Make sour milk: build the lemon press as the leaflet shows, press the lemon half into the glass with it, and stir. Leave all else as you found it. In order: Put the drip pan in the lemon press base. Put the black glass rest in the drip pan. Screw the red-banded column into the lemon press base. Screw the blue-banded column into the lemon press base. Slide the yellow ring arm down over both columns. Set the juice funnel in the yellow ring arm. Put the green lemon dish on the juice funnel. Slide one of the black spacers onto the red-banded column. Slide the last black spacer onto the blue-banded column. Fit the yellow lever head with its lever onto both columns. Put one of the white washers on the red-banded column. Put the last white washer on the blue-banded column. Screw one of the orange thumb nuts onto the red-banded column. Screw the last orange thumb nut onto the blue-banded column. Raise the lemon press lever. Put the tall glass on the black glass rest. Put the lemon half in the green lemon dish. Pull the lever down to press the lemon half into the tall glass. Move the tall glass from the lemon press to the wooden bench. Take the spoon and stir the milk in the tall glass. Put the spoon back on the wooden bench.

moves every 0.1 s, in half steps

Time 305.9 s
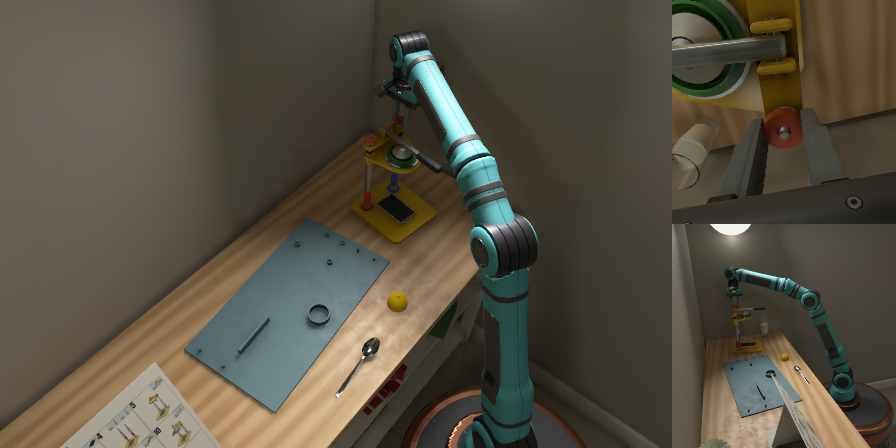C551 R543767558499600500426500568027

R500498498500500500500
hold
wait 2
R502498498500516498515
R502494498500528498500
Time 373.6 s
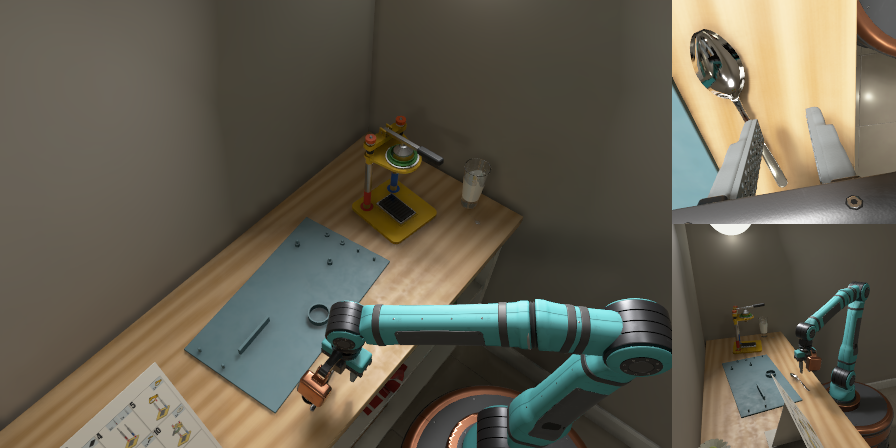C551 R502827397500600500581500442035

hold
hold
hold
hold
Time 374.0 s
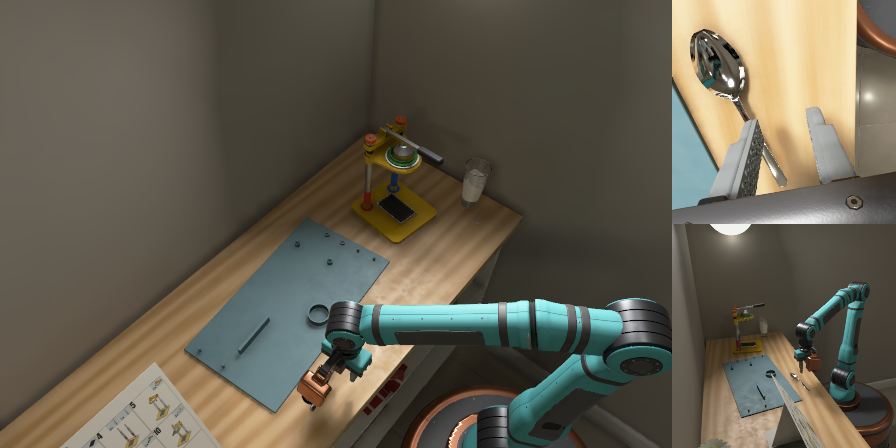C551 R502827397500600500581500442035

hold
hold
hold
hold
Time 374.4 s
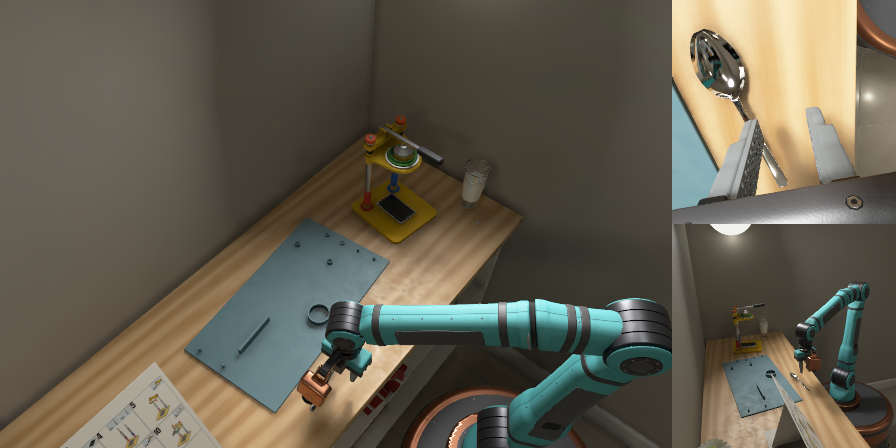C551 R502827397500600500581500442035

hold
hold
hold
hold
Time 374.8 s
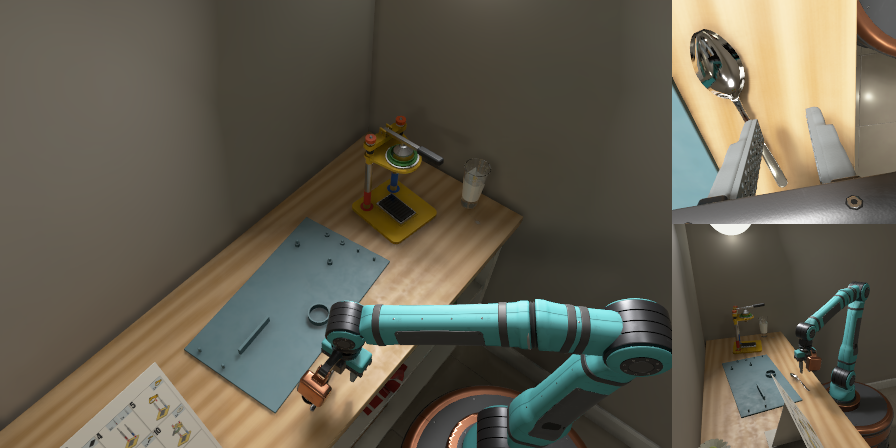C551 R502827397500600500581500442035

hold
hold
hold
hold
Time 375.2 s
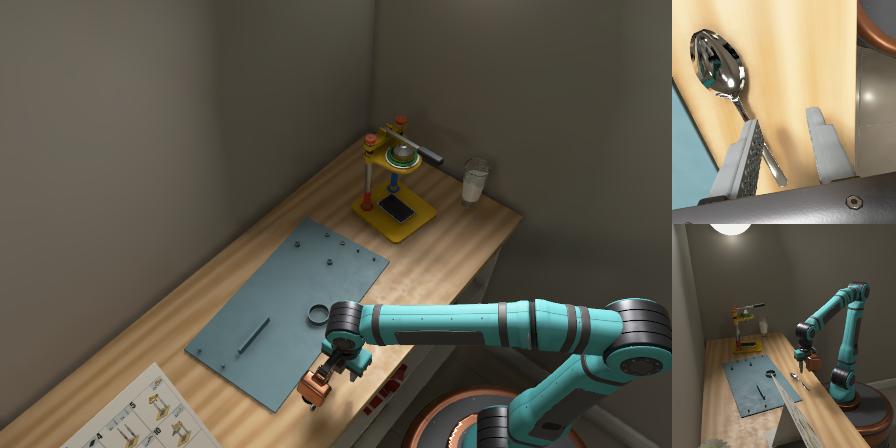C551 R502827397500600500581500442035

hold
hold
hold
hold
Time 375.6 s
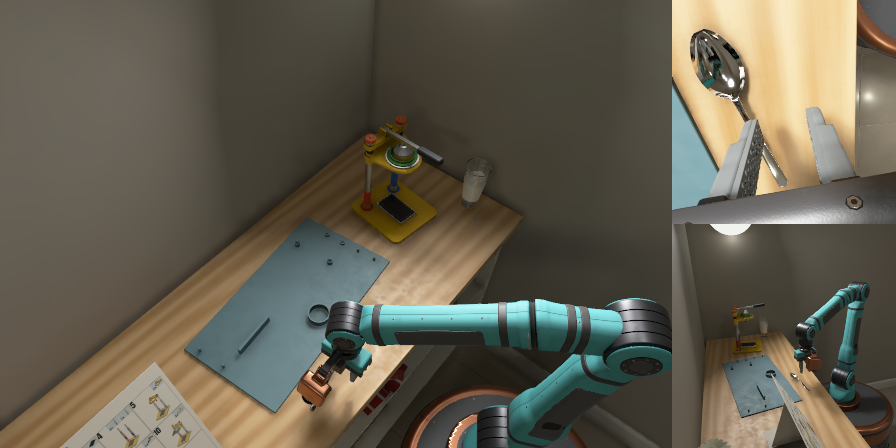C551 R502827397500600500581500442035

hold
hold
hold
hold
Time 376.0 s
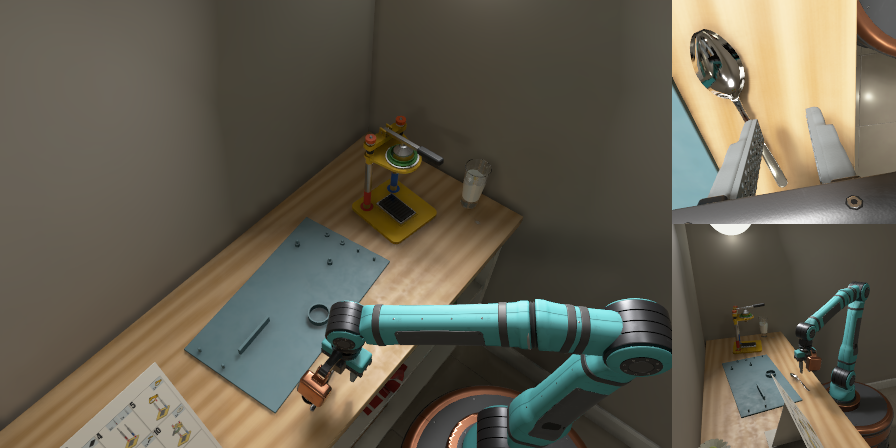C551 R502827397500600500581500442035

hold
hold
hold
hold
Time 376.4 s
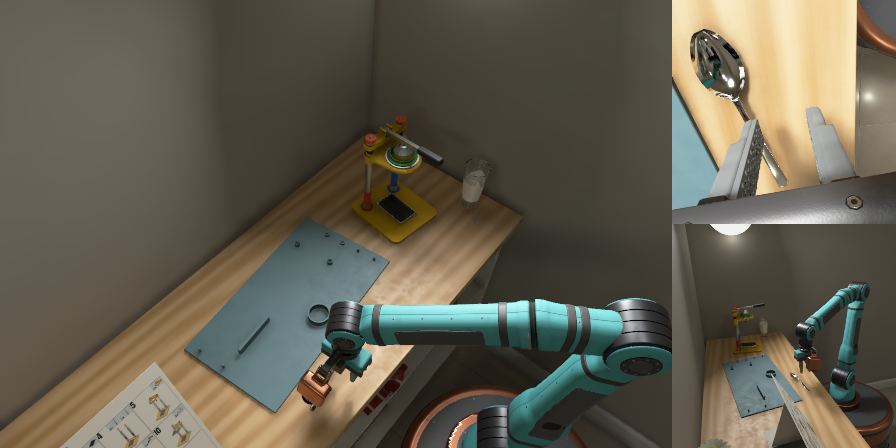C551 R502827397500600500581500442035

hold
hold
hold
hold
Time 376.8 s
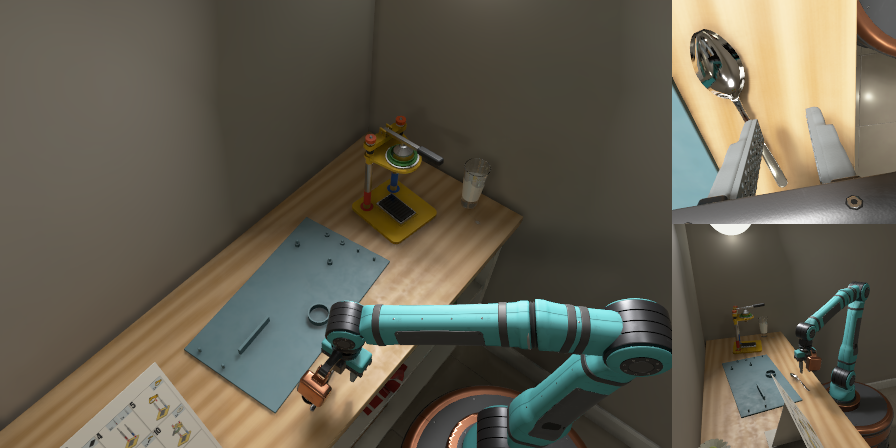C551 R502827397500600500581500442035

hold
hold
hold
hold
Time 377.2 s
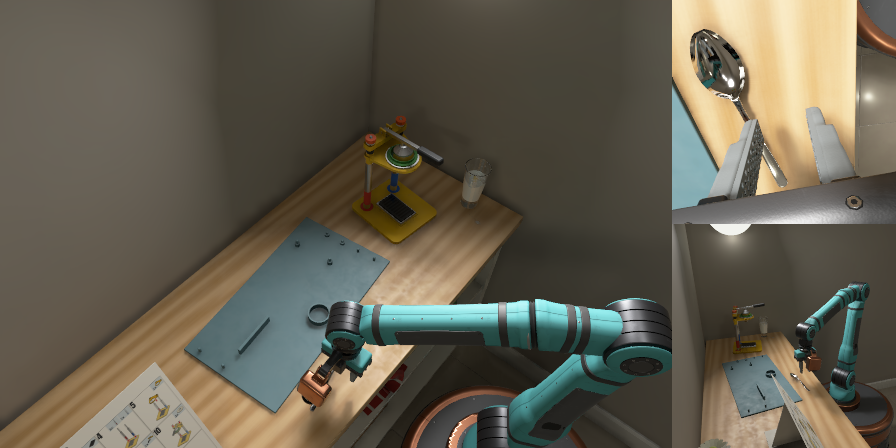C551 R502827397500600500581500442035

hold
hold
hold
hold
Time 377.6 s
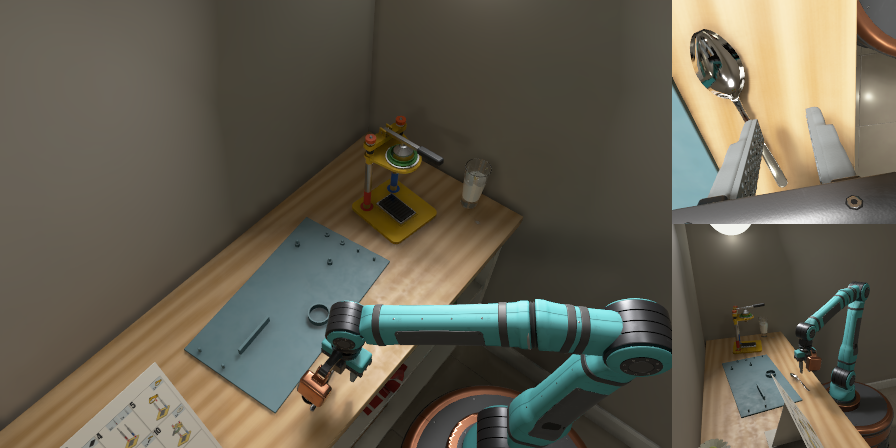C551 R502827397500600500581500442035

hold
hold
hold
hold
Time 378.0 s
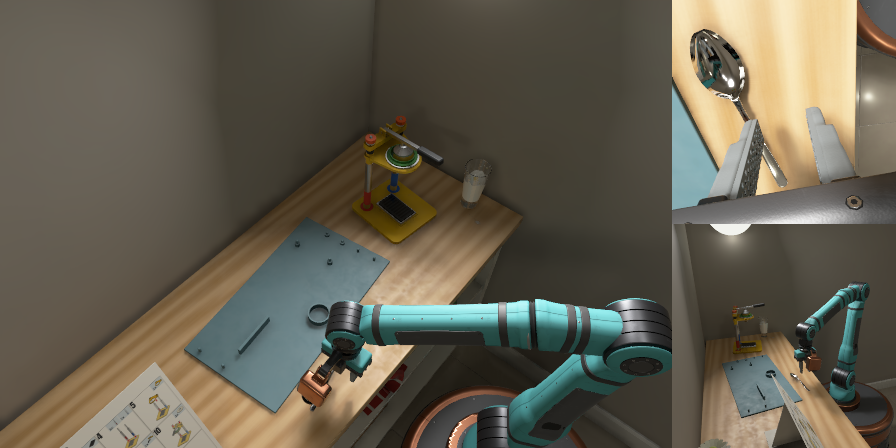C551 R502827397500600500581500442035

hold
hold
hold
hold
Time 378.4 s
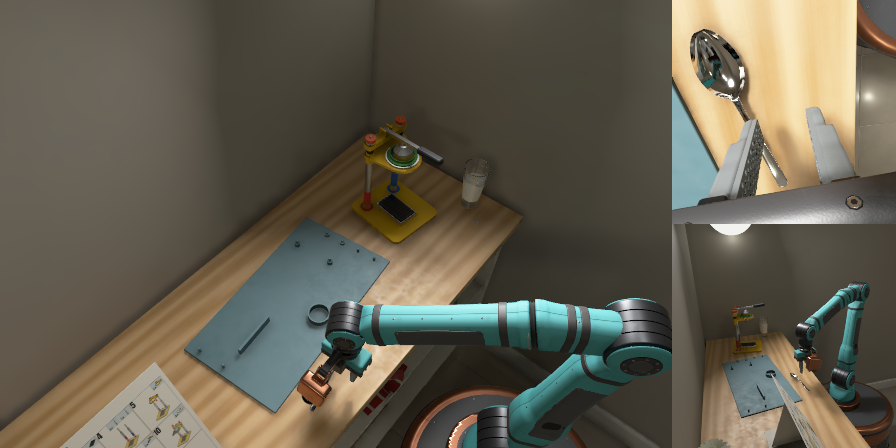C551 R502827397500600500581500442035

hold
hold
hold
hold
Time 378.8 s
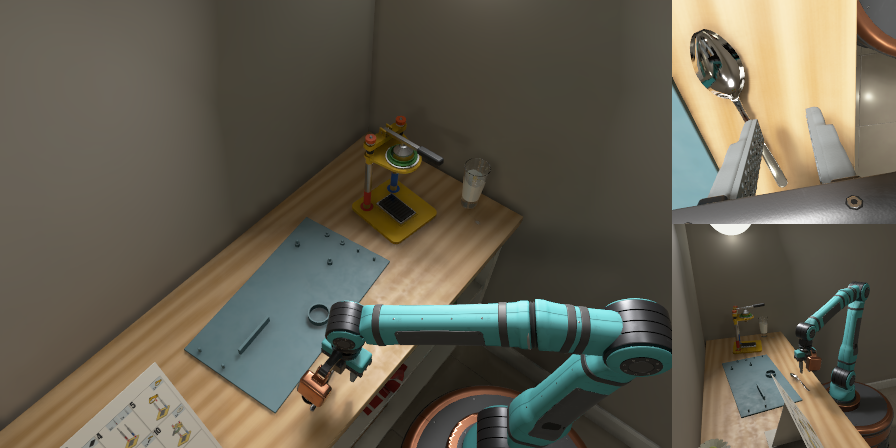C551 R502827397500600500581500442035

hold
hold
hold
hold
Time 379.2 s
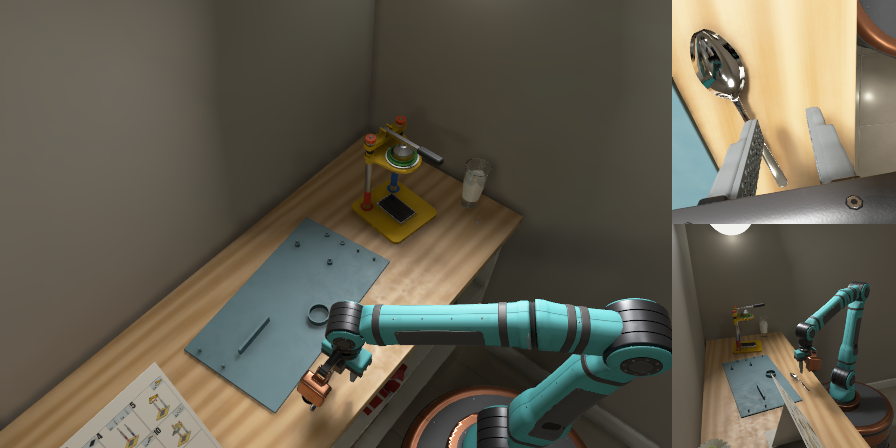C551 R502827397500600500581500442035

hold
hold
hold
hold
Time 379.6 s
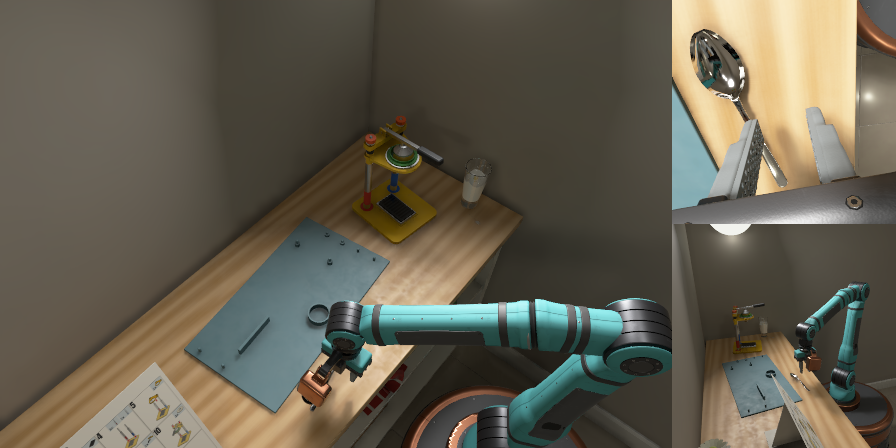C551 R502827397500600500581500442035

hold
hold
hold
hold
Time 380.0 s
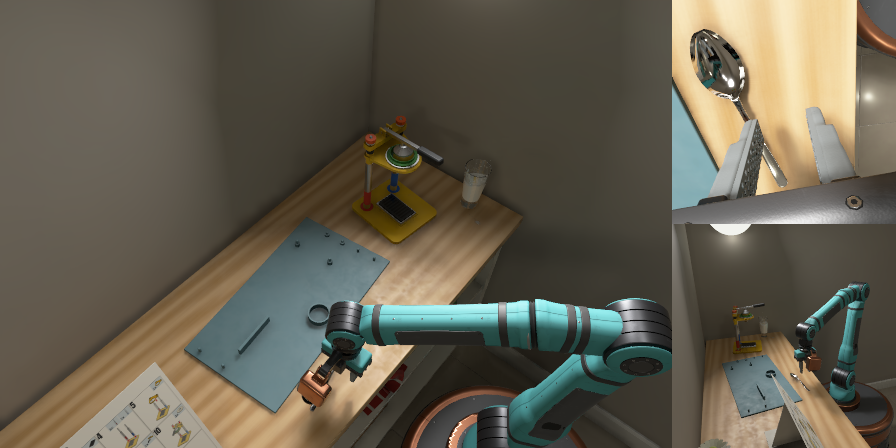C551 R502827397500600500581500442035

hold
hold
hold
hold
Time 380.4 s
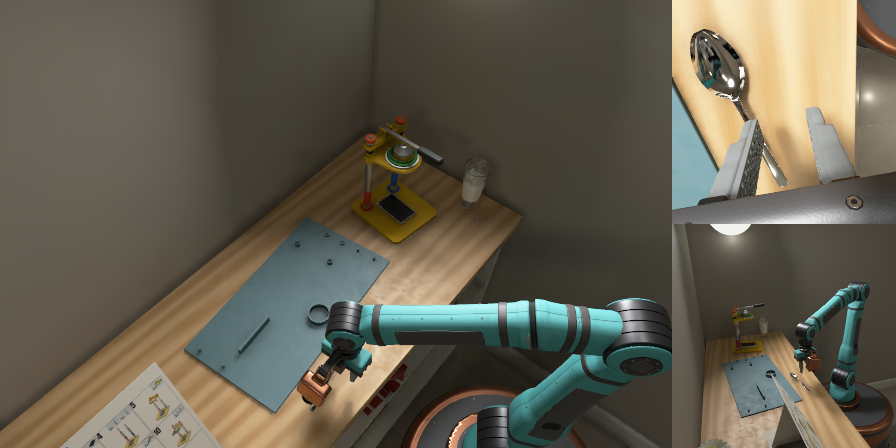C551 R502827397500600500581500442035

hold
hold
R484498489498498500500
R466498478498494500500
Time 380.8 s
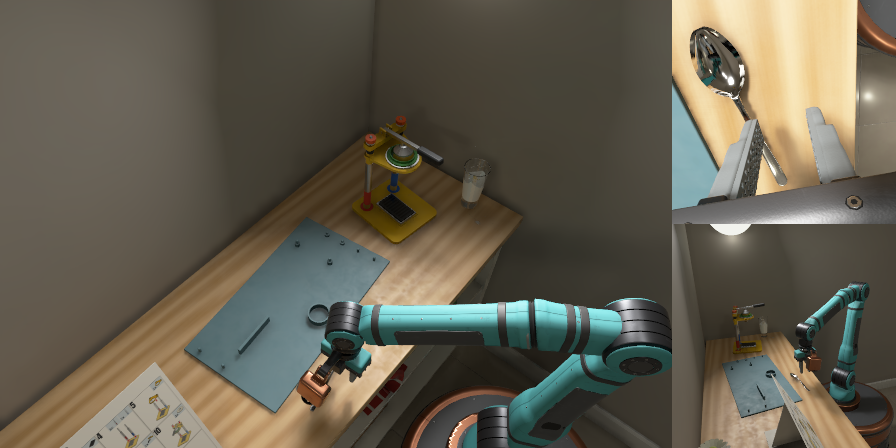C551 R501827397500600500581500442035

R439492464498486498500
R426488458498480500500
R430492461500480500500
R446500471502484502500
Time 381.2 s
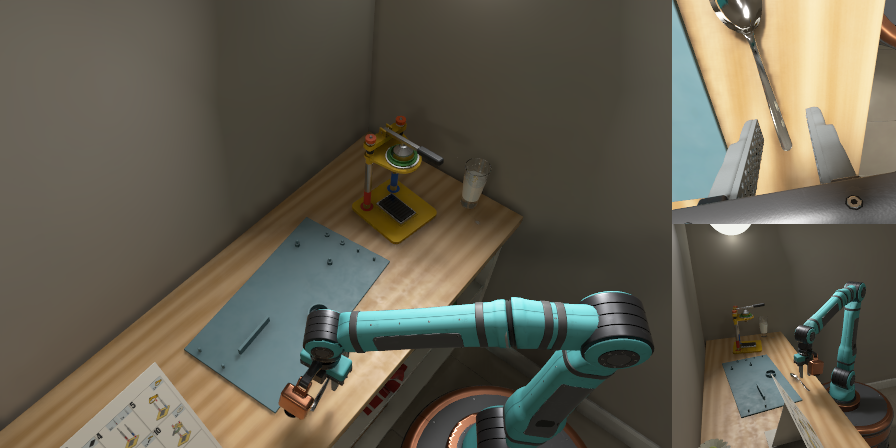C551 R490826390500600499587499450035

R471504483
hold
hold
hold
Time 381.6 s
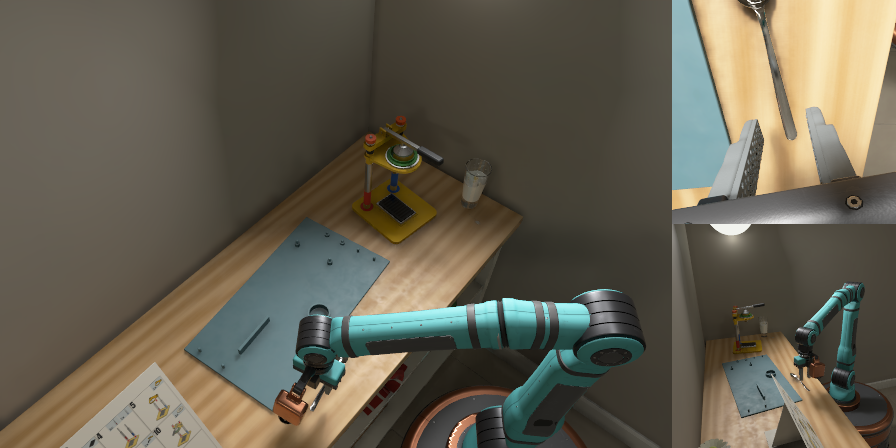C551 R487826389500600500588500453035

hold
hold
hold
hold
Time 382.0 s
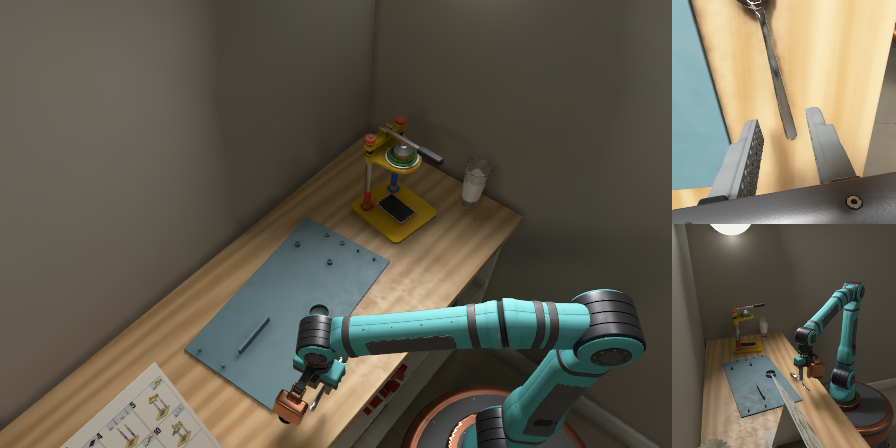C551 R487826389500600500588500453035

hold
hold
hold
hold
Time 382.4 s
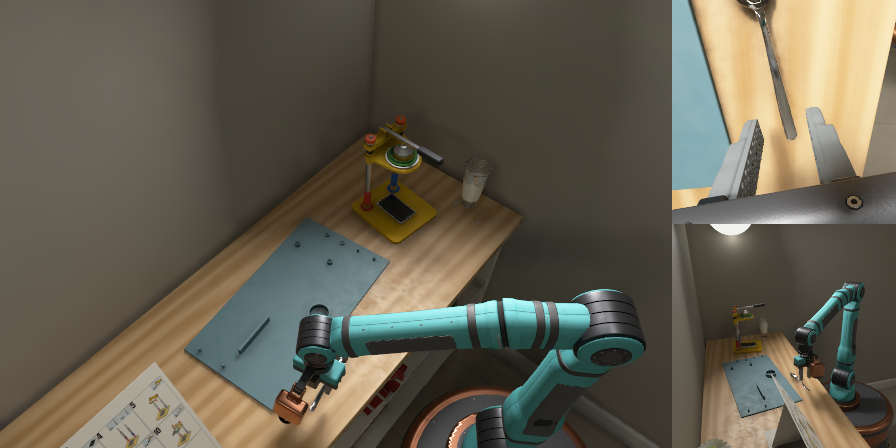C551 R487826389500600500588500453035

hold
hold
hold
hold
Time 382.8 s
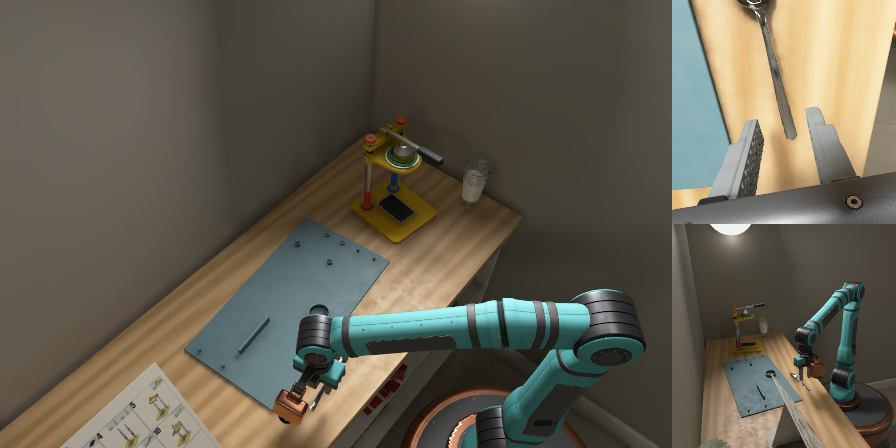C551 R487826389500600500588500453035

hold
hold
hold
hold
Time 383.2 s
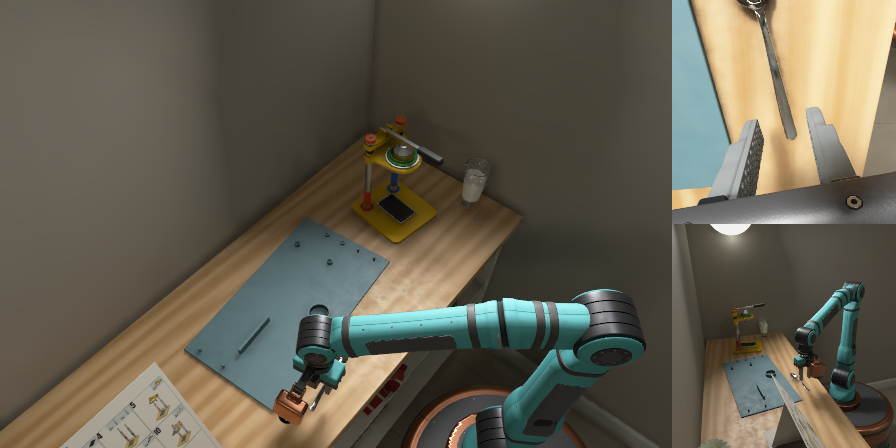C551 R487826389500600500588500453035

hold
hold
hold
hold
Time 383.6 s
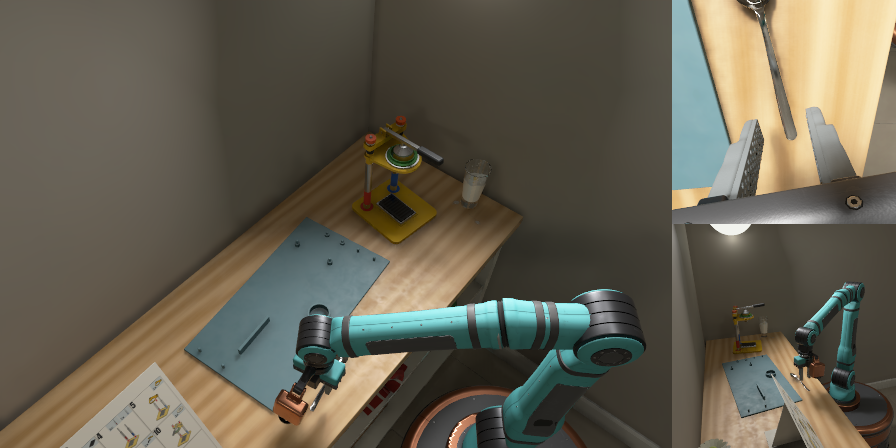C551 R487826389500600500588500453035

hold
hold
hold
hold
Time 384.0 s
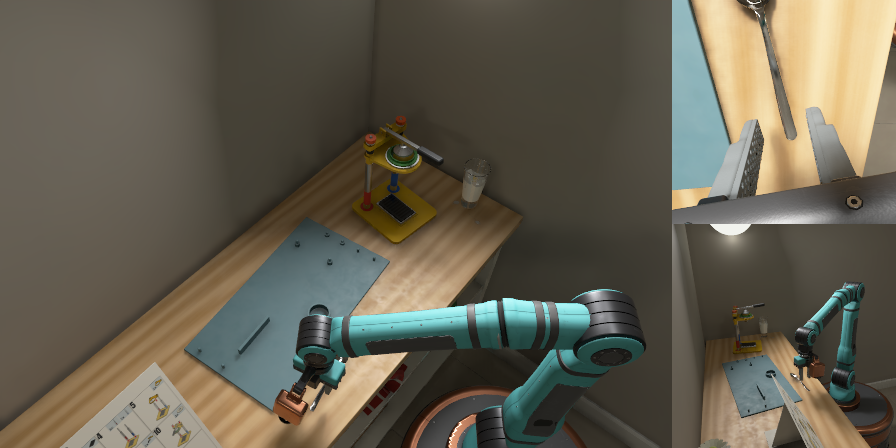C551 R487826389500600500588500453035

hold
hold
hold
hold
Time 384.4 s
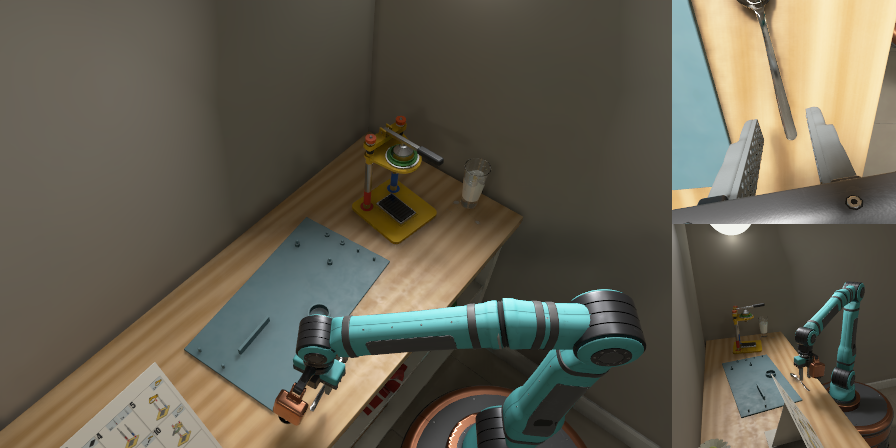C551 R487826389500600500588500453035

hold
hold
hold
hold
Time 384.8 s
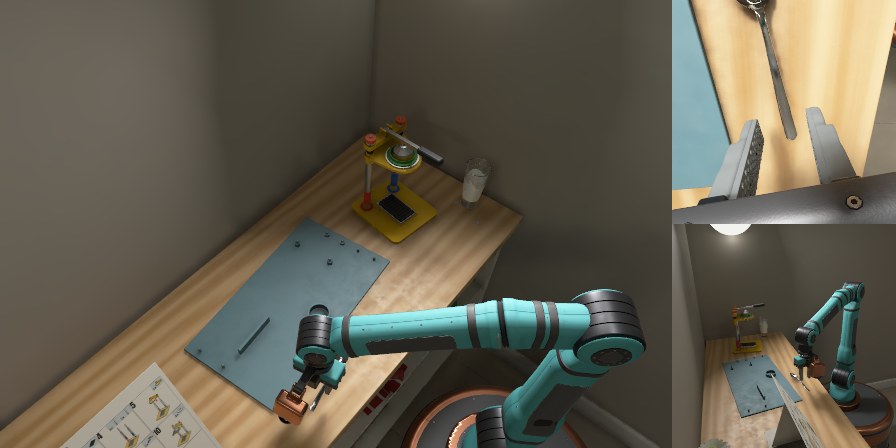C551 R487826389500600500588500453035

hold
hold
hold
hold
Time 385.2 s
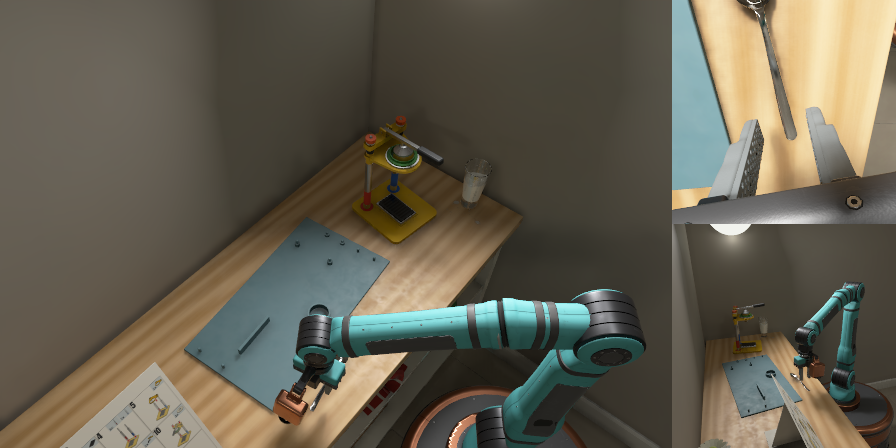C551 R487826389500600500588500453035

hold
hold
hold
hold
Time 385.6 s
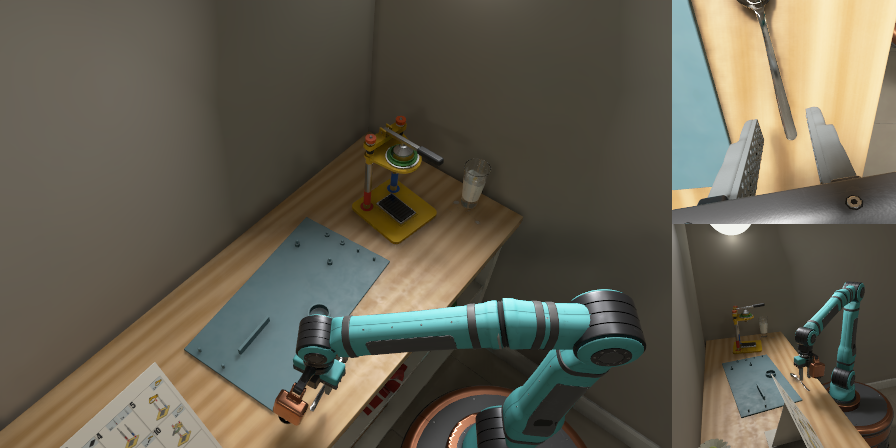C551 R487826389500600500588500453035

hold
hold
hold
hold
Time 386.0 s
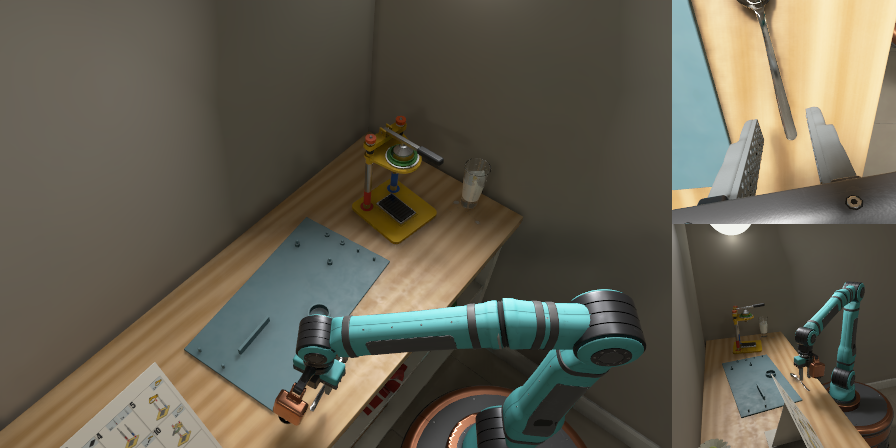C551 R487826389500600500588500453035

hold
hold
hold
hold
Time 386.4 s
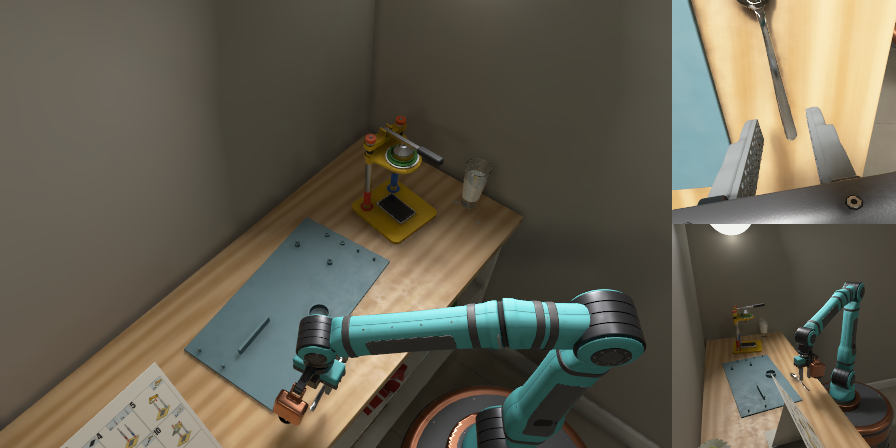C551 R487826389500600500588500453035

hold
hold
hold
hold
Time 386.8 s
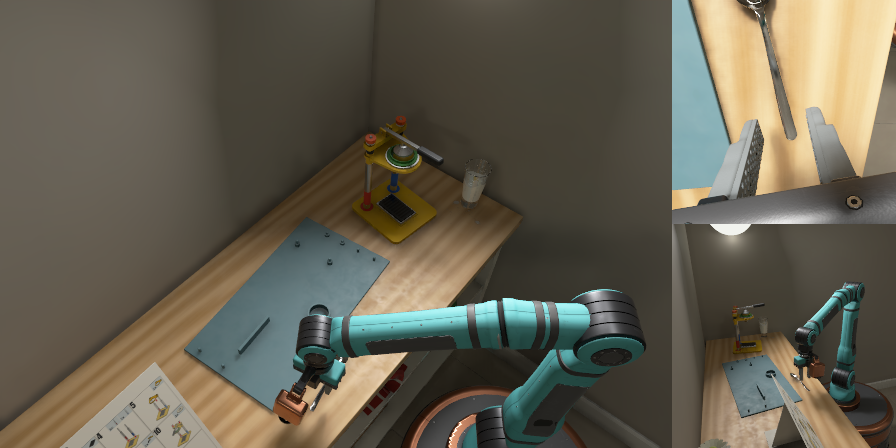C551 R487826389500600500588500453035

hold
hold
hold
hold
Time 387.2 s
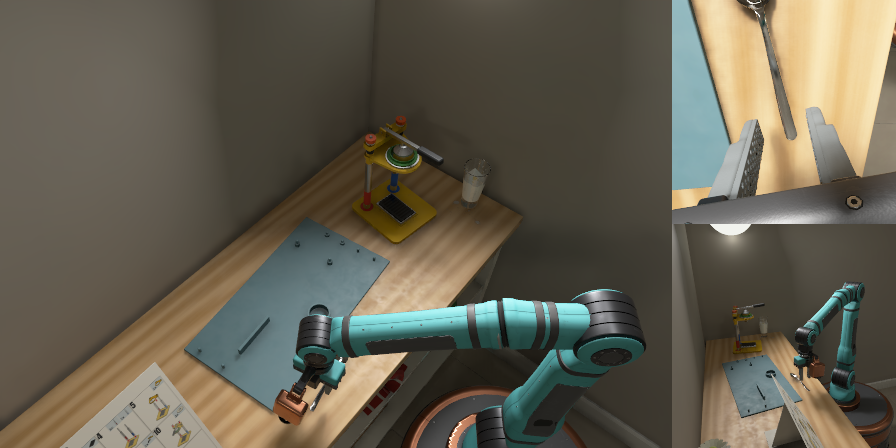C551 R487826389500600500588500453035

hold
hold
hold
hold
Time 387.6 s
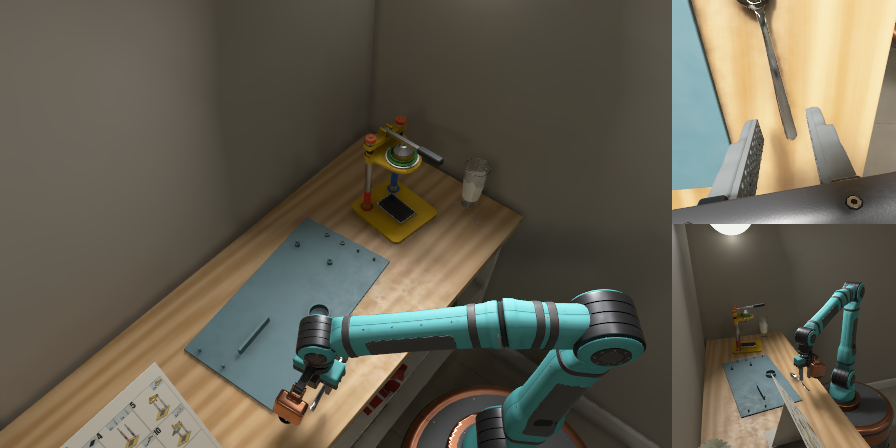C551 R487826389500600500588500453035

hold
hold
hold
hold
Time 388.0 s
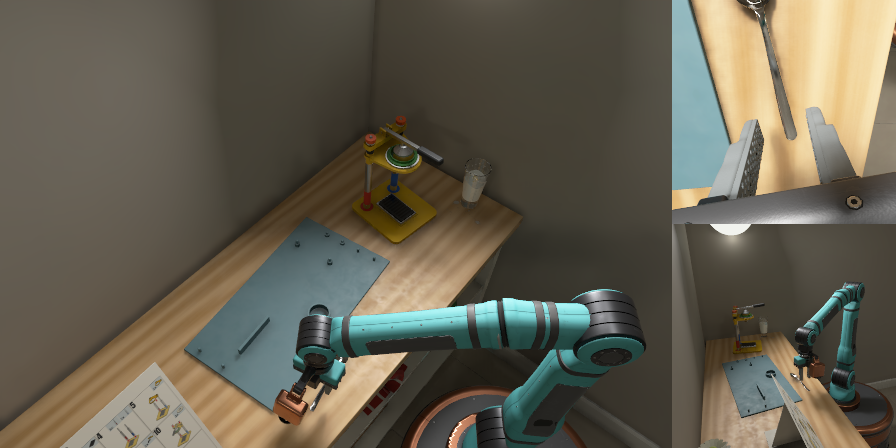C551 R487826389500600500588500453035

hold
hold
hold
hold
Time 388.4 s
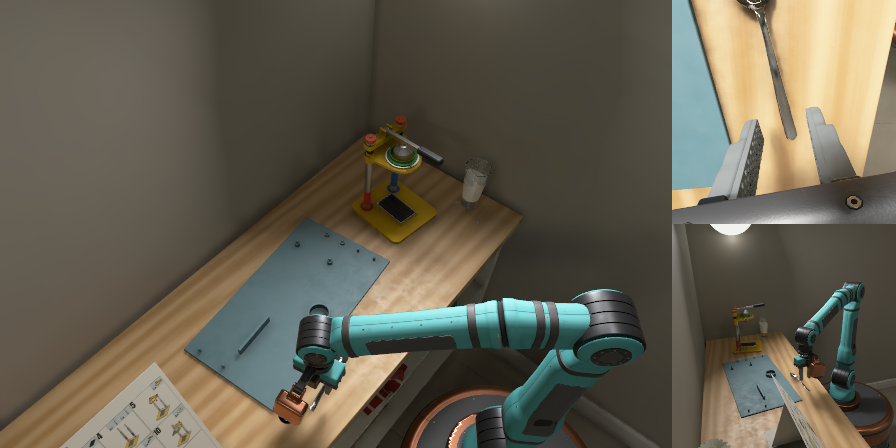C551 R487826389500600500588500453035

hold
hold
hold
hold
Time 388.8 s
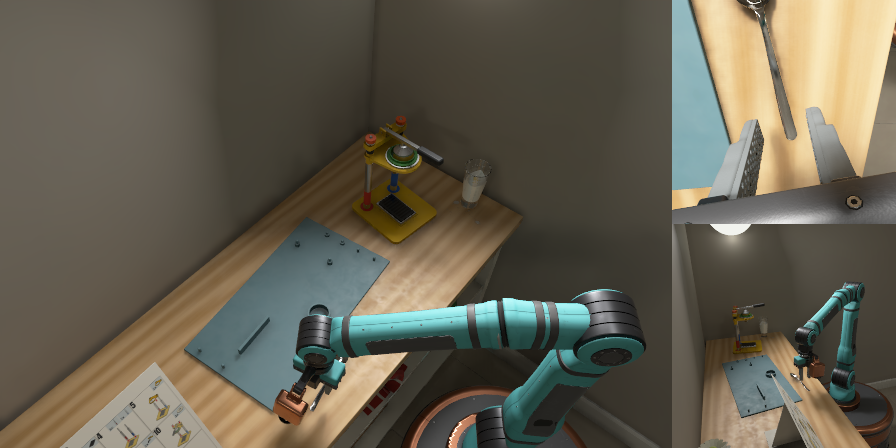C551 R487826389500600500588500453035

hold
hold
hold
hold
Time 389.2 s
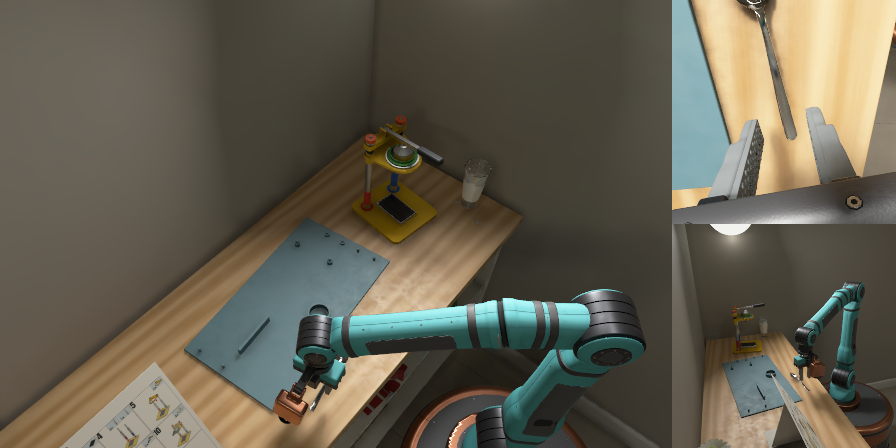C551 R487826389500600500588500453035

hold
hold
hold
hold
